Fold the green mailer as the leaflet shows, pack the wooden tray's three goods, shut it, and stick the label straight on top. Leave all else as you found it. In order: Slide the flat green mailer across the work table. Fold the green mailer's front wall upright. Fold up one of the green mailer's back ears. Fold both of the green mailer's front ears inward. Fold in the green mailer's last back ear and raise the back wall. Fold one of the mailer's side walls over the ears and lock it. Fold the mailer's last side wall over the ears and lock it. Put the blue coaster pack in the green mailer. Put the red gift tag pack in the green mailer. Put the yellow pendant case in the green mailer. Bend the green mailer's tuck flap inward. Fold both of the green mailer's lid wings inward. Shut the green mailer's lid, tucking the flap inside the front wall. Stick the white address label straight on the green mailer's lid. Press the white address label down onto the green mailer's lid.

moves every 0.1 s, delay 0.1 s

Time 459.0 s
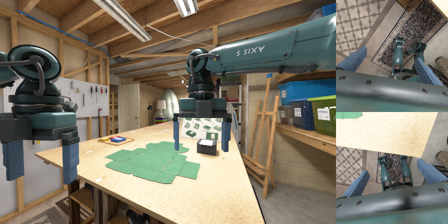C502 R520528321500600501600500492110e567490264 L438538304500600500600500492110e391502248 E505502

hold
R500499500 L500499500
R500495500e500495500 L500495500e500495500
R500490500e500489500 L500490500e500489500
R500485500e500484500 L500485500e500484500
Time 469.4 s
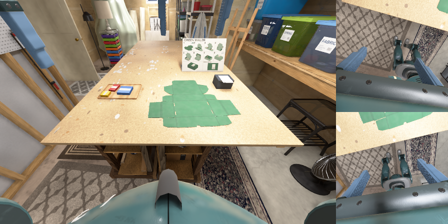C543 R511511323500600501600500501110e563473271 L431521298500600500600500501110e389485239 E500543

hold
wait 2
R503509507501500500490e506504507
R507520516502500500500e513509513
R512532525503499500500e519516520
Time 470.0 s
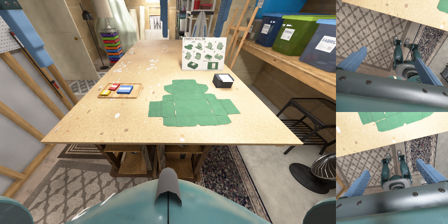C543 R513516327500600502600500501100e566475274 L431521298500600500600500501110e389485239 E500543

R515540531505499500500e520519522
R516543534505499500500e516517518
R516543534505499500500e511515516
R516544533506500500500e512518517
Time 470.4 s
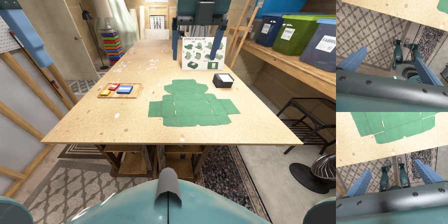C543 R519534341500600509600500503100e572483283 L431521298500600500600500501110e389485239 E500543

R516544534506500500500e514524520
R516543534505499500500
R515543534505499500500e510526520
R515543533505499500500e510528519
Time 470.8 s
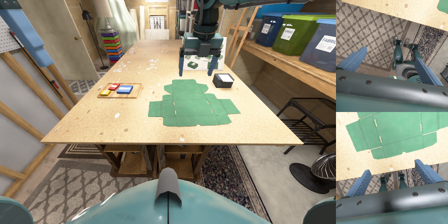C543 R526553356499599517600500504100e577494292 L431521298500600500600500501110e389485239 E500543

R515543533506499500500
R516543533506500500500
R516543533505500500500e506533516
R516543534505499500500
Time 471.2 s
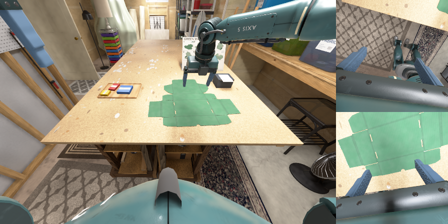C543 R533572371499597525600500505100e580507300 L431521298500600500600500501110e389485239 E500543

R516543534506499500500
R516543534506499500500
R515542533505499500500e496539513
R514539531505499500500
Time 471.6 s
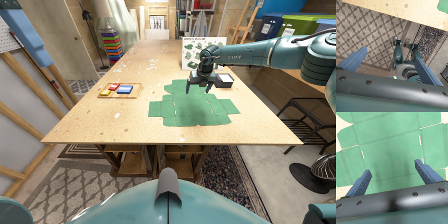C543 R539591386498595532600500506100e578523306 L431521298500600500600500501110e389485239 E500543

R513535527505500500500
R509526521504500500500
R505518515503499500500
R503509508
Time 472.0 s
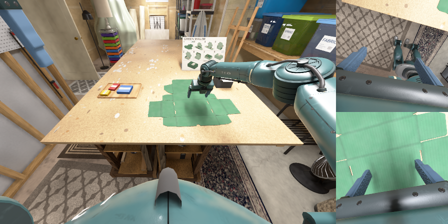C543 R543603395498593536600500507100e575533309 L431521298500600500600500501110e389485239 E500543

R501503503
hold
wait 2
L499501500500499500500
L495502501501496499500
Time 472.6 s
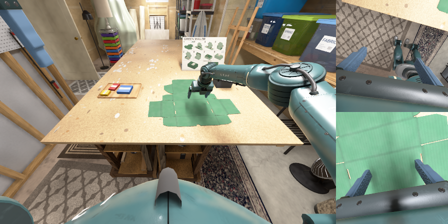C543 R544604397498593537600500507100e574535309 L431521298500600500600500501110e389485239 E500543

L489504502502492498500
L484507502502488497500
L480511503502484496500
L477514504502480496500
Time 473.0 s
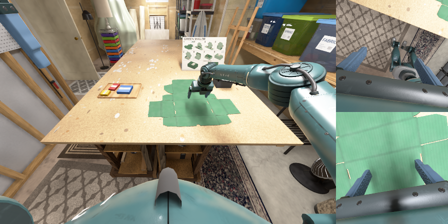C543 R544604397498593537600500507100e574535309 L426523299503600502599496515110e384490236 E500543

L474518504502477495500
L474523504502475493500
L475529505502473491500e480531487
L478534505501472490500
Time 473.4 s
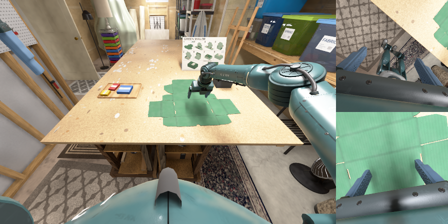C543 R544604397498593537600500507100e574535309 L415532301511599508586486549110e376502231 E500543

L483539507499471490500
L489543509498472489500
L498546511497473488500e484549504
L507548514496475488500e487552510
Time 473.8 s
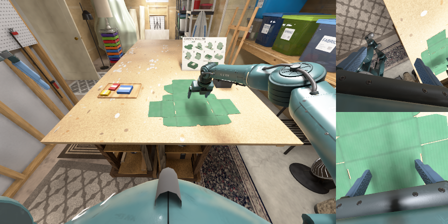C543 R544604397498593537600500507100e574535309 L408550304523596514554475581110e368522230 E500543

L517549517496477489500e491552516
L529546518496479490500e496551521
L541542519497482490500e501548529
L550536518497485491500e506544534
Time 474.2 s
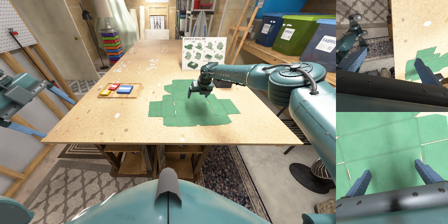C543 R544604397498593537600500507100e574535309 L418571311534592518520475595110e366545240 E500543

L559529518498488491500e512539541
L564523515499490492500e516534542
L566516513501492494500e520525545
L566509511504495496500e523519546
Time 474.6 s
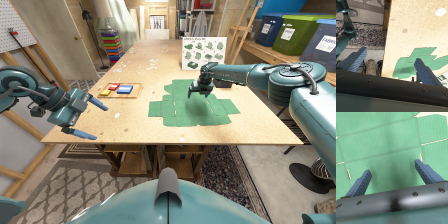C543 R544604397498593537600500507100e574535309 L444583319541588522500475597110e373560259 E500543

L563503509507497496500e525513543
L561498505509498496500e526508540
L559495501509499496500e528503539
L554492497509500496500e528498535
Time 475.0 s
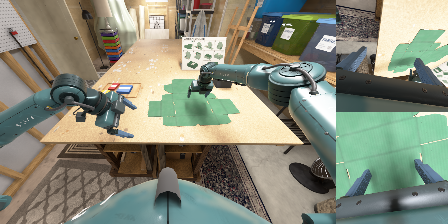C543 R544604397498593537600500507100e574535309 L473584322545583534495465594110e385563278 E500543

L549491494509501496500e527495531
L545491491508502495500e525494527
L539491489507502495500e523493523
L531492489506502496500e520492518
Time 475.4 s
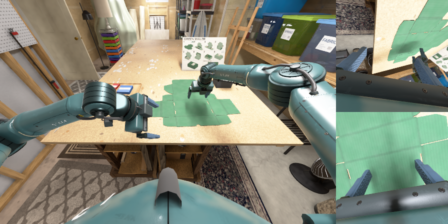C543 R544604397498593537600500507100e574535309 L494580319551575543494454588110e396561291 E500543

L525493490505502497500e516494514
L519496491504502498500e513494511
L513497494503502498500e508495507
L507498497
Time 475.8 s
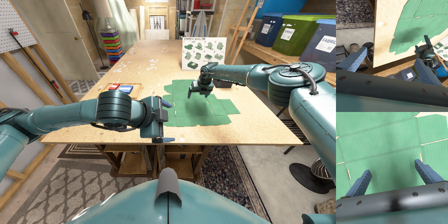C543 R544604397498593537600500507100e574535309 L504578315555569547494448585110e402558296 E500543

L502499499
hold
hold
R500512500 L505508499500500500460
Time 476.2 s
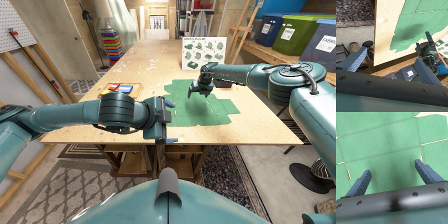C543 R544604397498593537600500507100e574535309 L505577315556569547494447585110e402558296 E500543

R499523499 L510517498500500500460
R499527499500501500500 L517527498500500500460
R500522500 L521533497
R500517499 L523536495
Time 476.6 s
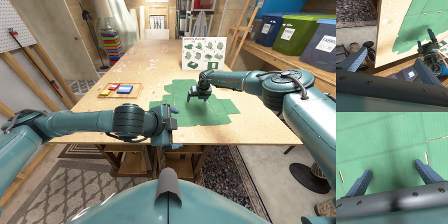C543 R544614396498593537600500506100e572541310 L512588314556569547494447585109e409566297 E500543

R499512498 L522535496
R499507492499500500500 L521533496500501500466
R500507483497500499500 L518529497
R500507473495499499500 L514523498
